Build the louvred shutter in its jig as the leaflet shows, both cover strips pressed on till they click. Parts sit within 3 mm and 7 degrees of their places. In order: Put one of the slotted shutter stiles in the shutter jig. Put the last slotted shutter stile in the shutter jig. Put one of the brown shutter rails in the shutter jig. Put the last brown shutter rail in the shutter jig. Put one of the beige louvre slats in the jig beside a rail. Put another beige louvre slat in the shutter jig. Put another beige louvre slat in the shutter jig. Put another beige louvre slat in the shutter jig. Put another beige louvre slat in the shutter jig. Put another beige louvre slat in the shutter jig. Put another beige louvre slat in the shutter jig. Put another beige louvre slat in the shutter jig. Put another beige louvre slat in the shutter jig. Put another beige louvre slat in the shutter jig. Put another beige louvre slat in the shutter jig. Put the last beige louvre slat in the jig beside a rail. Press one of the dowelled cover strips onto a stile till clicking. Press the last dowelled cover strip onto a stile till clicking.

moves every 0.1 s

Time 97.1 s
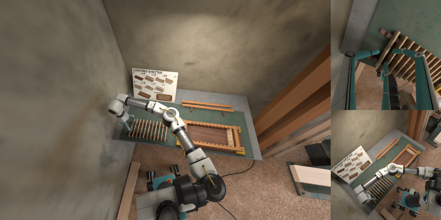C559 R431727351509600499599491486046t500471699i525515700m474515700e512655333

R500500499
R500506498
R501513497500501500500
R501518497
R500518498
R499512499
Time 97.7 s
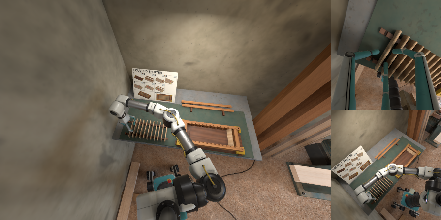C559 R431732350509600498598491485046t500471699i525515700m474515700e512658333

R499506499
hold
hold
hold
Rt500512501i492495500m508495500
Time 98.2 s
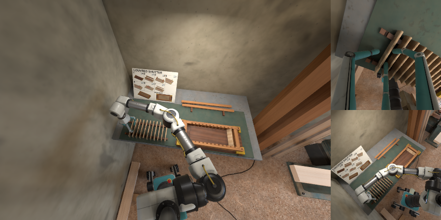C559 R431734350509600498598491485046t500471699i525515700m474515700e512659333

Rt500510502
Rt500511501
Rt500514499
Rt500514498
hold
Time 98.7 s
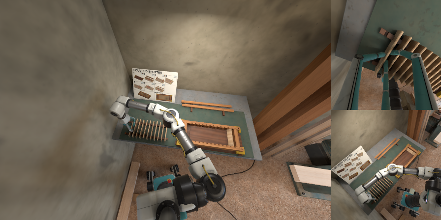C559 R431734350509600498598491485019t500493700i518510700m482511700e512659333

Rt500506499
Rt500507498m501498500
Rt500509496i499498499m502497499
Rt500510495i499497499m502496498
Rt500511495i499495499m502494498
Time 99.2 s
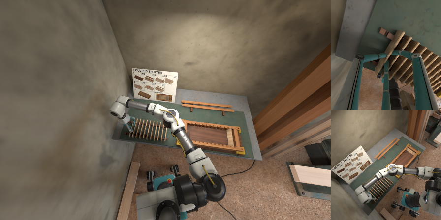C559 R431734350509600498598491485018t500496698i517512700m483512700e512659333

Ri498493499m502492498
Ri498492498m503491498
hold
R500493499
R500483499
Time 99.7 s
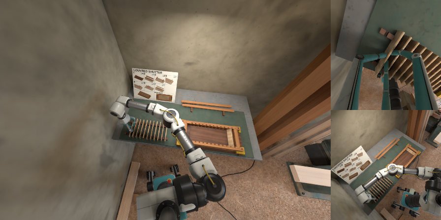C559 R431733350509600498598491485017t500496698i517511699m483511699e512659333

R501468499
R503454498
R516451496501500502500
R538458494501500503500
R561471492501500505500
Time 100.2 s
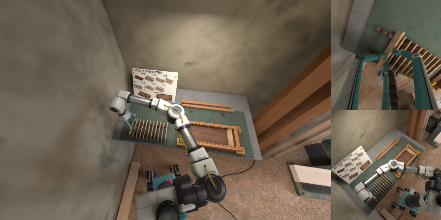C559 R438717350506600500599494485017t500496698i517511699m483511699e519651336

R577483491500500506500
R585492489500500507500
R588497488500500507500
R588499487500500507500
R588499487499500507500
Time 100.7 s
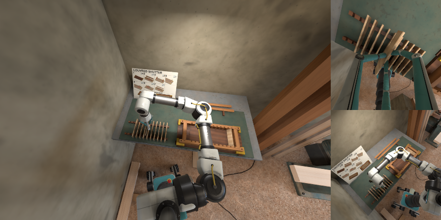C559 R471714346495600501599505485017t500496698i517511699m483511699e558653342

R587500487499500506500
R587500488500500506500
R587499488500500506500
R587499488500499507500
R587499488500499507500
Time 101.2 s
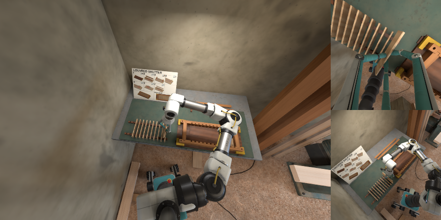C559 R506714341485599502598515486017t500496698i517511699m483511699e599657329

R587499488500500507500e591499427
R587499488500500506500
R587498488500500506500
R586499487500500507500
R586499487500500507500
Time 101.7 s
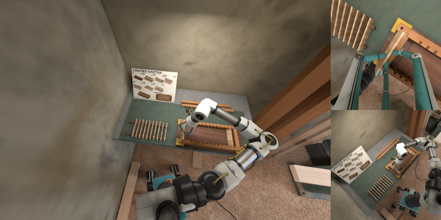C559 R541714337474597502596526486017t500496698i517511699m483511699e633656296

R587499488501500507500
R587499488501500506500
R587499489501500506500e521480408
R587498489500500507500e512483418
R586498489500500507500e506489429
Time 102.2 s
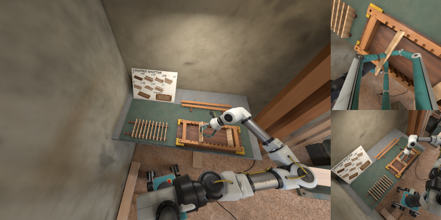C559 R576714333465593503592535486017t500496698i517511699m483511699e646647256

R587499488501500507500
R587499488501499507500
R587500488501499507500
R587499488501500507500e498499475
R587499488501500507500e499503487
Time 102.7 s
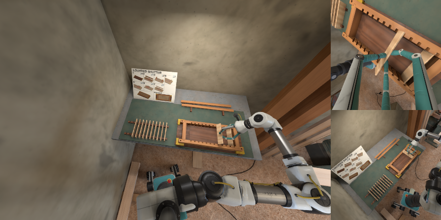C559 R611714329455589504588546487017t500496698i517511699m483511699e645644237

R583500488501500506500
R577502489501500506500
R559506492500500505500
R535512495
R513514498
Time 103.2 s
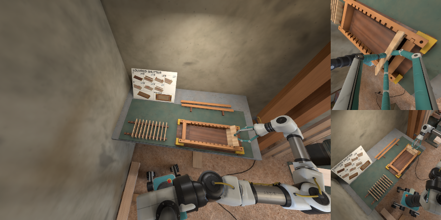C559 R636716326447585505584553487017t500496698i517511699m483511699e645645236

R500511499
hold
R496501499501500500500
R497500499
hold
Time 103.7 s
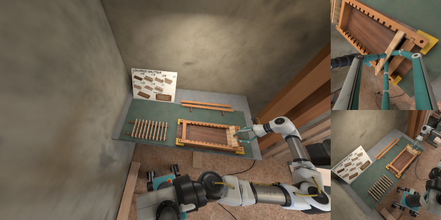C559 R636719326447585505584553487017t500496698i517511699m483511699e645646237

hold
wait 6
R497499499500499499500
R496501500499498498500
R494502501499497498500
R494503501
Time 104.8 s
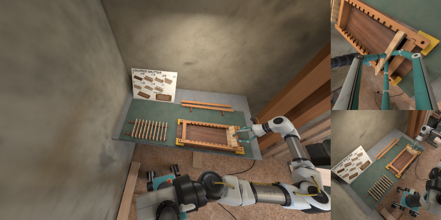C559 R635720326448585504585552488017t500496698i517511699m483511699e645645237

R495503500
R496503500
R496502501
R495503501
R495503500501501500500
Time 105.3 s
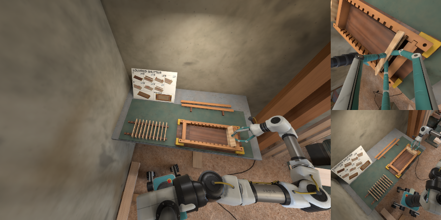C559 R633721327449586503585551489017t500496698i517511699m483511699e645646238

R494503498502502499500
R494503496503503499500
R494503497503503499500
R494504498
R494504499
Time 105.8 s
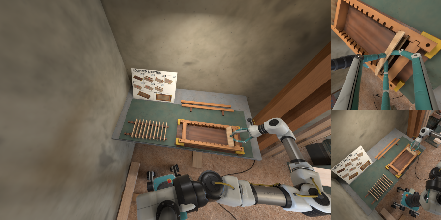C559 R631723327450586507585551488017t500496698i517511699m483511699e645645235

R494505499
R494504499
R495504500
R495504500e501507505
R494504500e501507505
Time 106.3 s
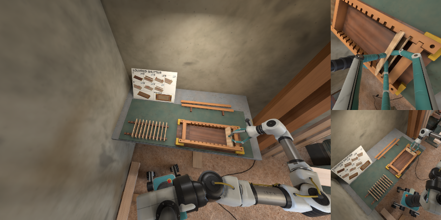C559 R630726327450586507585551488017t500496698i517511699m483511699e645646235

R494504500e501506505
R494504499e501503505
R494504500e500500503
R495503499e500500503
R496502499
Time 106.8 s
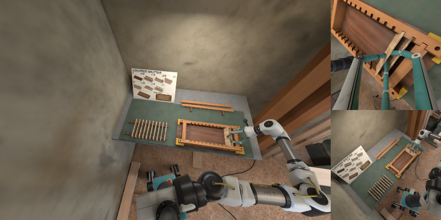C559 R628728327450586507585551488017t500496698i517511699m483511699e645646235

hold
hold
hold
R499498499t500500501i500499500m500499500
R500497499t500501500i500500501m500500501
R501496499t500499500i501500500m499500500
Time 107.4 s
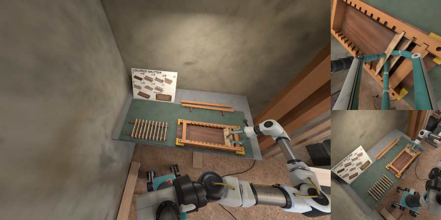C559 R627728327450586507585551488019t500495699i518512700m482512700e645646235

R502495499t500499499i502500500m498500500
R507489498t500498499i503501499m498501499
R511481497t500498500i503501500m497501500
R505471497500500499500t500487501i508504500m492504500
R491466499500500498500t500479501i511505500m489505500
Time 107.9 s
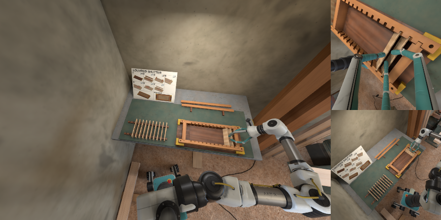C559 R630723326450586507585551488028t500490699i522514699m478514699e645645234

R463472503499500496500i508504500m492504500e500497498
R438482506499499494500t500490500i503501500m497501500e500497502
R421492508499499493500i498499500m502499500e501498510
R414496509499500493500i497498500m503498500e502500517
R412497509499500493500i497498500m503498500e503502525
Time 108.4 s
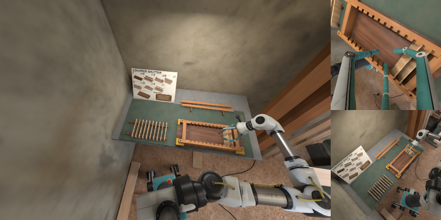C559 R608717329457590506589543487049t500471699i528517699m472516699e645644235

R412497509499500493500e503504536
R412498509499500493500e502507546
R412498509499500493500i499499500e500512557
R412498509499500493500
R412498509500500493500
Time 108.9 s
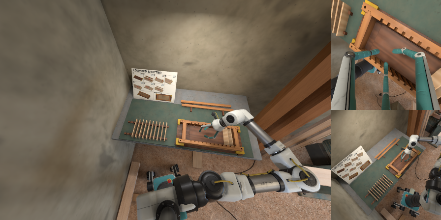C559 R573717334467594504593533487046t500471699i526515699m474515699e646648256

R412498509500500493500
R412498508499501493500
R412498508499501493500
R412498509499501493500
R412498509500500493500e436514594
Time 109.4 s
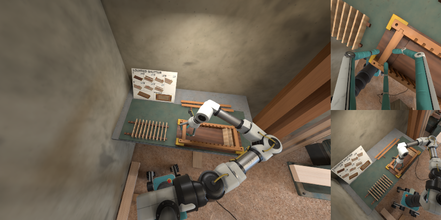C559 R538717338477597503596523486046t500471699i525515699m474515699e633656296

R411498508500500493500e427509588
R412498508500500493500e419504579
R412498508499500493500e412501570
R412498508499500493500
R412498508500500493500
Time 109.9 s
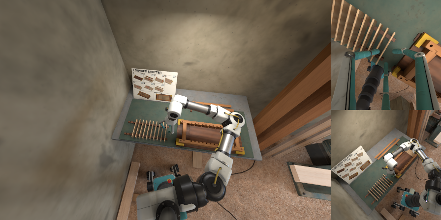C559 R504716341488599501598512486046t500471699i525515699m474515699e599658329

R412499508500500492500
R412498508500500492500
R412499508500500493500
R412499508500500493500
R413499508500500493500
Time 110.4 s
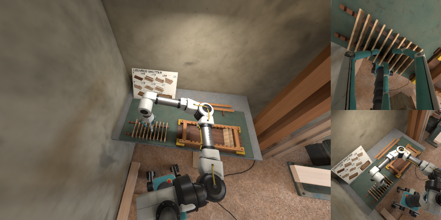C559 R469716345499600499599501486046t500471699i525515699m474515699e557655342

R415501507500500493500
R422508507500500494500
R434516506501500495500
R455523504
R475524502
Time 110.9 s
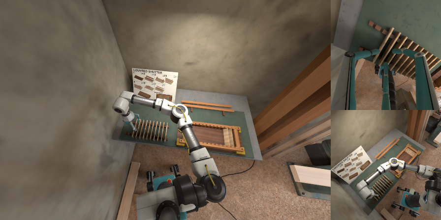C559 R441721348509600498599491486046t500471699i525515699m474515699e522654337

R491518501
R498511500
R499505500
R500503499
R500501499500500500500
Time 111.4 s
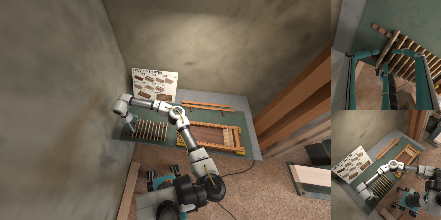C559 R438726349508600499599492486046t500471699i525515699m474515699e520656337

hold
hold
hold
hold
R499507498
R499515498
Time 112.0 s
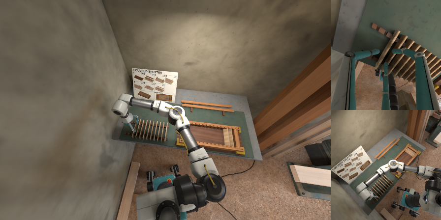C559 R438727349508600499599492486046t500471699i525515699m474515699e520657337

R499520498
R499519499
R499513499
hold
hold
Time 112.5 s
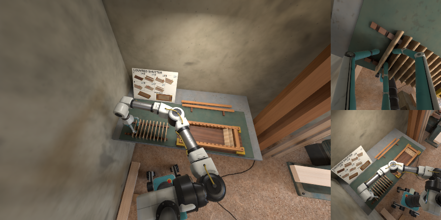C559 R438734349508600499599491486046t500471699i525515699m474515699e520660336

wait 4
R500500499
hold
hold
R500499498t500510501i492495500m509495500
hold
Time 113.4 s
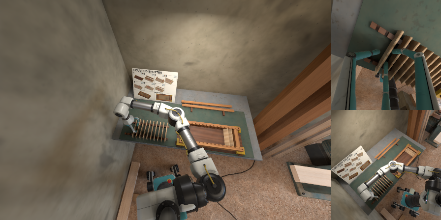C559 R438734349508600499599491486036t500476700i522512699m478513700e520660336

Rt500511501
Rt500513499
Rt500514498
Rt500511498
hold
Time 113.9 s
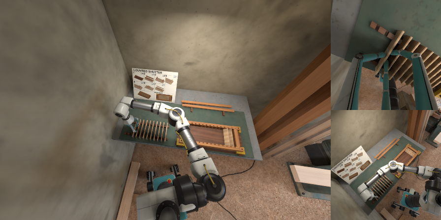C559 R438734349508600499599492486019t500493699i517511699m483511700e520660336

Rt500507499m500499500
Rt500509499m499498500
Rt500511498i499497500m499497500
Rt500511497i499495500m499495500
Rt500511495i499493499m500493499
Rt500510494i498491499m501491499
hold
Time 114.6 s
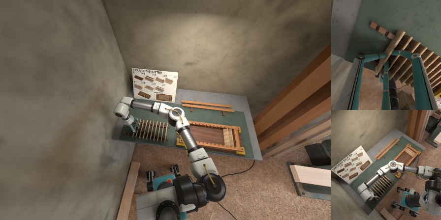C559 R438734349508600499599492486018t500496699i517511700m482511700e520660336

R500494499
R500483499
R501469499
R503455499
R516451497500500501500
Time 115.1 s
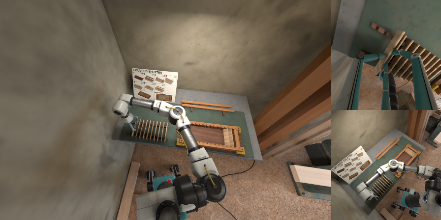C559 R439724349508600499599492486017t500495698i517511700m482510700e521656337

R537456494500500503500
R559470492500500505500
R576483491500500507500
R584492490500500507500
R588497489500500507500
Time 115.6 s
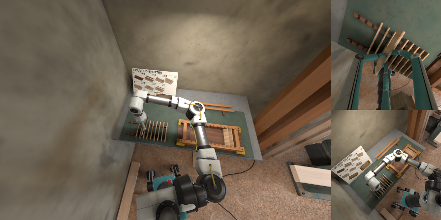C559 R464714346500600500599500486017t500495698i517511700m482510700e549653342

R588499488500500507500
R587500487500500507500
R587499487500500507500
R587499487499500507500
R587499488500500507500
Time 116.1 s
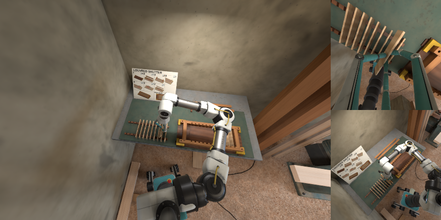C559 R499714342488599501598512486017t500495698i517511700m482510700e590657334

R587499488500500507500
R587499488500499507500
R586499489500500507500
R586499488500500507500
R586498488500500507500
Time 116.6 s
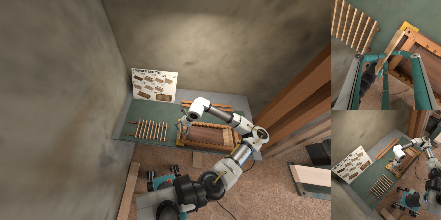C559 R534714337477597502596523486017t500495698i517511700m482510700e627658304

R587498488500499507500
R587498489500500507500
R587498489500500507500
R586499489501500507500e522475407
R586499489501500507500e513479417
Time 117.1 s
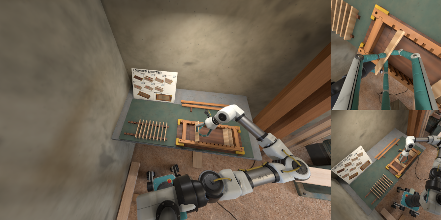C559 R569714333467594502593533486017t500495698i517511700m482510700e645648264

R586499489501500507500e506484429
R587499489501500507500e502489439
R587499488501500507500
R587499488501500508500
R587499489501499507500
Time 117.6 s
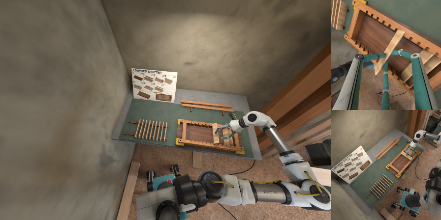C559 R604714330456590503589544487017t500495698i517511700m482510700e646643239

R584500489500499507500
R577501490500500506500e500504497
R559506492500500505500
R534512494501500504500
R513514497
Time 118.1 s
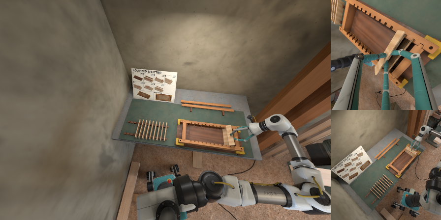C559 R629716327448585503585552487017t500495698i517511700m482510700e645644236

R501510499
R497505500
R497502500
R497501499
hold
